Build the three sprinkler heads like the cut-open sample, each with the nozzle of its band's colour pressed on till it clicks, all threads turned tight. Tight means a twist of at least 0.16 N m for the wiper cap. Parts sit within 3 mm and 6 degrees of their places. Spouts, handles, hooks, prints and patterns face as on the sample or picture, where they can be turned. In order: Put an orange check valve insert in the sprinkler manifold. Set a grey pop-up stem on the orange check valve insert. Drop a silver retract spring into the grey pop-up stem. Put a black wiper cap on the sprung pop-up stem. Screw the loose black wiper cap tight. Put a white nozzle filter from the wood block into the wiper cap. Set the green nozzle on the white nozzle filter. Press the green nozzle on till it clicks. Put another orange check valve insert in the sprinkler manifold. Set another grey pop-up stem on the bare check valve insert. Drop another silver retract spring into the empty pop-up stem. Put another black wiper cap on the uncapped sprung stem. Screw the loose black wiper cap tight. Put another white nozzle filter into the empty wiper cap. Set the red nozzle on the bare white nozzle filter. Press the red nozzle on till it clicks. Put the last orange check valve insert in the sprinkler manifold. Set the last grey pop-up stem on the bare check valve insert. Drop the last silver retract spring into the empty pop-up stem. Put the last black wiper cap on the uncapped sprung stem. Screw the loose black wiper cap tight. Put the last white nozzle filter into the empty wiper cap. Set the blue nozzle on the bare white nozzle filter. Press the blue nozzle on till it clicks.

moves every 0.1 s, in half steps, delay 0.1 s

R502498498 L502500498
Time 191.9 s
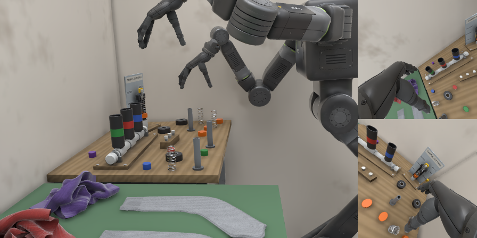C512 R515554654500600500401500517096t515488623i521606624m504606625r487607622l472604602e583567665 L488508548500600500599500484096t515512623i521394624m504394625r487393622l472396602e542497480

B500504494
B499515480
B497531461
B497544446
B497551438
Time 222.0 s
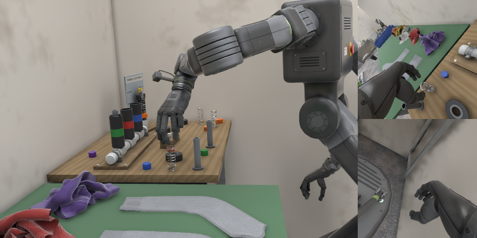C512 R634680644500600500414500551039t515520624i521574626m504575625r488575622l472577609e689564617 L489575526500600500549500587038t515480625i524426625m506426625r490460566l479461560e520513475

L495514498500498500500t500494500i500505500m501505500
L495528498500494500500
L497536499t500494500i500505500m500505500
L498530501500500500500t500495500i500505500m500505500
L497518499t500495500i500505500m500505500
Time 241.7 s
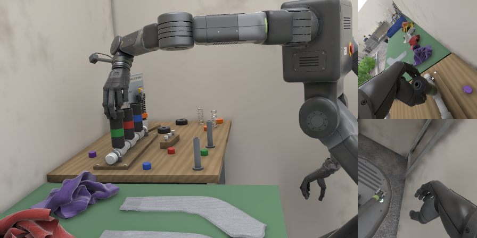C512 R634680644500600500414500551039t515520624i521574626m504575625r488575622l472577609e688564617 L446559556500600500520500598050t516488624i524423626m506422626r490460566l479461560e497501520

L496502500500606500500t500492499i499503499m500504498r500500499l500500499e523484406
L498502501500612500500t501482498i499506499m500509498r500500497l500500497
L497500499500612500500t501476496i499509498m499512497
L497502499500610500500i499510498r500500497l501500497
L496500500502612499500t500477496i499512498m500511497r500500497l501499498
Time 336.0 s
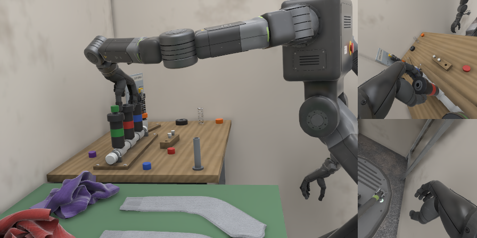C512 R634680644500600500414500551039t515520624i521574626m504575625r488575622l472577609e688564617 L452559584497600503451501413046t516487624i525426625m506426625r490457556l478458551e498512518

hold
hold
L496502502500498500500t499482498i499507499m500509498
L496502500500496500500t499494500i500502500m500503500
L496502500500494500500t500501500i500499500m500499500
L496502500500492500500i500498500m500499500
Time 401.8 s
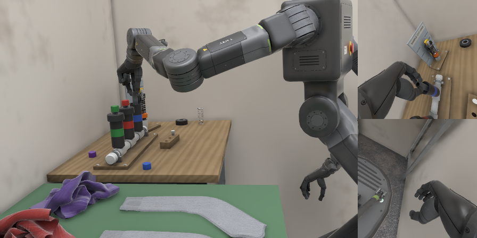C512 R634680644500600500414500551039t515520624i521574626m504575625r488575622l472577609e688564617 L457553611499600502551502414010t515466624i524441626m506440625r490457556l478459551e501528522

hold
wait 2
L497502499
hold
Lt500494499i499504499m500503499
L496500500502502499500t500499500i500501500m500501500
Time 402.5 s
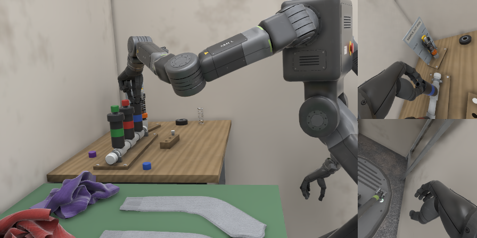C512 R634680644500600500414500551039t515520624i521574626m504575625r488575622l472577609e688564617 L457558610499600502551502414010t515466624i524441626m506440625r490457556l478459551e502530521

Lt500501500i500499500m500499500
L496500500500504500500t500501500i500498500m500498500
Lt500501500i500497500m500497500
L498498501500500500500t500502500i500497500m500497500
L497494499t501508500i500491500m500492500r500500503l500501502
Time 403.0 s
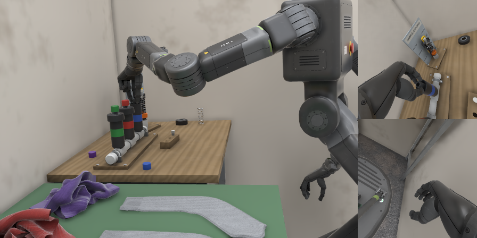C512 R634680644500600500414500551039t515520624i521574626m504575625r488575622l472577609e688564617 L457557611499600502549503413016t514469625i524438626m506437625r490457556l478459551e502530521

L497486499500496500500t501511500i500488500m500489500r500501504l500502505
L497478499m500492500r500502507
L497470499
L507476510r499499503l500500502
L526492532499502498500r500500502
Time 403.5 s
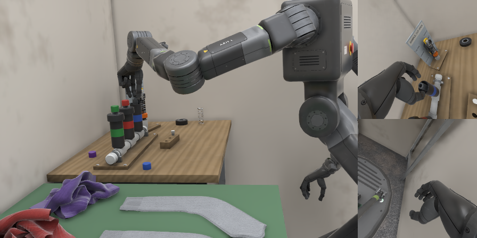C512 R634680644500600500414500551039t515520624i521574626m504575625r488575622l472577609e688564617 L457552611499600503551503414038t515480625i524426626m506427625r490459563l478461556e501528522

L550510555499504498500r500500502l501500502
L566520574499506498500
L575526582500506500500r500501501l500500502
L580526587500506500500r500501501l500500501e505514556
L580526587500508500500l500500501
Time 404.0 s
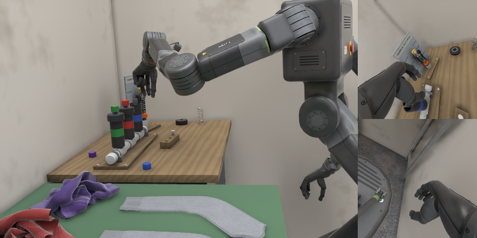C512 R634680644500600500414500551039t515520624i521574626m504575625r488575622l472577609e688564617 L472555626499600502548502412039t515480625i524426626m506427625r490460565l478461559e502530530

L580526587499508498500
L580528587499508498500
L579528585500506500500
L579528585500506500500
L579528585500506500500
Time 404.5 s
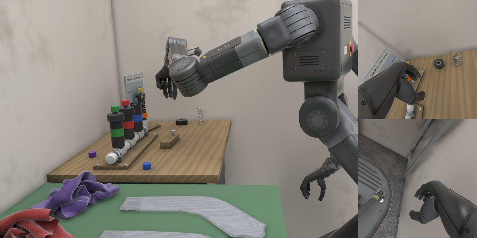C512 R634680644500600500414500551039t515520624i521574626m504575625r488575622l472577609e688564617 L492562647500600501542501409039t515480625i524426626m506427625r490460566l479461559e505534547

L579530585499506498500
L579532585500506500500
L576532584500506500500e539502579
L571532578500506500500
L560532566500506500500e535494563
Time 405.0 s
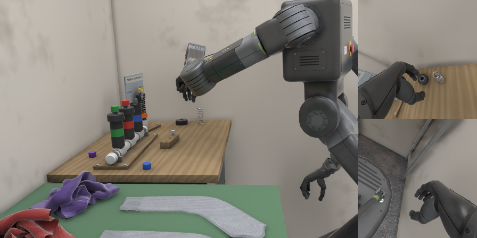C512 R634680644500600500414500551039t515520624i521574626m504575625r488575622l472577609e688564617 L511569668500600500537500407039t515480625i524426626m506427625r490460566l479461559e513537566

L545532546e525492543
L523524526500502500500e511488526
L508512511e505492513
hold
hold
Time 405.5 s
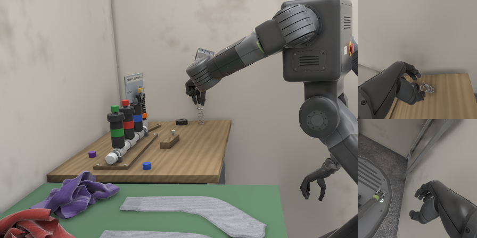C512 R634680644500600500414500551039t515520624i521574626m504575625r488575622l472577609e688564617 L520575677500600500535500406039t515480625i524426626m506427625r490460566l479461559e518535576

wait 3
L497514499500504500500t500494500i500507500m501505500e497494499
L496528497500506500500e495492498
L496534497t500494500i500507500m500505500e496496497
L497530499t500495500i500507500m500506500
L497520499500498500500t500495500i500507500m500505500
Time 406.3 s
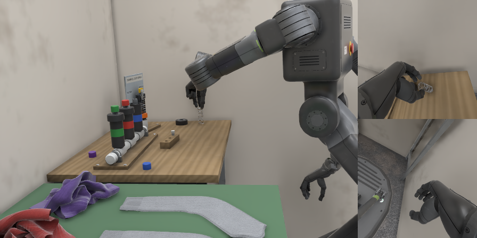C512 R634680644500600500414500551039t515520624i521574626m504575625r488575622l472577609e688564617 L520579677500600500532500405027t515474625i524433626m507431625r490460566l479461559e517534575

Lt500495500i500507500m500506500
L497502499500498500500t500499499i499504499m500501499
Lt500494498i499504498m500502498
L498502501500498500500t501488497i499505498m500504498r500500497l500500497
L498500501t501485496i499506498m500505498l501500497e497488504
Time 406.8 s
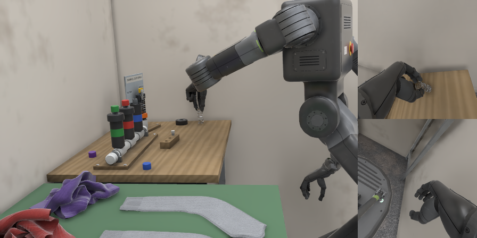C512 R634680644500600500414500551039t515520624i521574626m504575625r488575622l472577609e688564617 L520581677500600500534500406020t515473625i524439626m506436625r490460566l479461559e518535575

L500488500r500500497e493478504
L494476497502498499500i498507498m499506498r500500497l501499498e487472500
L484462486m499507498r500500497l501500498
L468456469499498498500r500500497l500500498
L451446449i499507498r500500497l500500498
